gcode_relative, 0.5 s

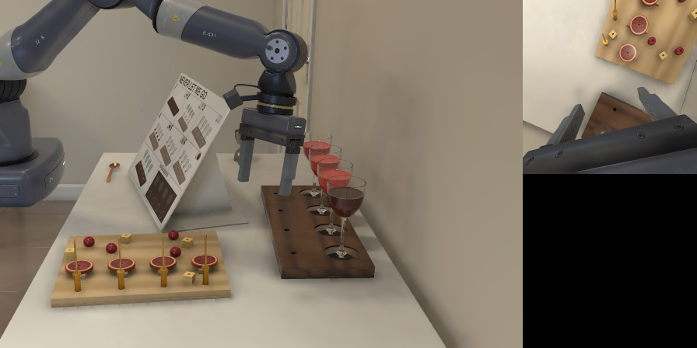R 601 -295 998, -13 -12 -99, -66 75 0, 88. Base. Camera 500 -1331 1348, 9 95 -31, 100 -8 3

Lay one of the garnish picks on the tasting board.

G91 G1 X-52.9 Y-16.1 Z-32.3 A-6.9 B7.2 C29.6 S88.4
